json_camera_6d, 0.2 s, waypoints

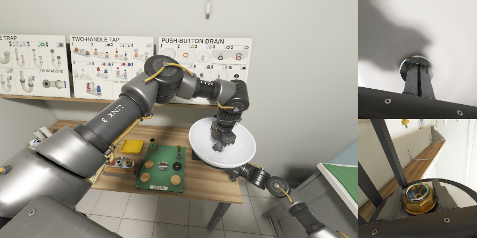R 180 166 652, -83 -46 30, -53 54 -65, 55. L 184 130 618, 1 77 64, 33 60 -73, 3. Base. Head 21 40. Camera 1469, 0 -77 -64
{"right": {"position": [0.180, 0.166, 0.652], "rotation": [-0.137, 0.707, 0.694, -0.534, 0.538, -0.653], "gripper": 0.055}, "left": {"position": [0.184, 0.130, 0.618], "rotation": [0.945, -0.214, 0.247, 0.327, 0.600, -0.730], "gripper": 0.003}, "base": [0.000, 0.000, 0.000], "head": [0.370, 0.691]}

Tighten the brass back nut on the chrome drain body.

{"right": {"position": [0.179, 0.167, 0.651], "rotation": [-0.142, 0.717, 0.683, -0.430, 0.576, -0.695], "gripper": 0.044}, "left": {"position": [0.184, 0.130, 0.618], "rotation": [0.792, -0.393, 0.468, 0.611, 0.507, -0.608], "gripper": 0.006}, "base": [0.000, 0.000, 0.001], "head": [0.352, 0.695]}
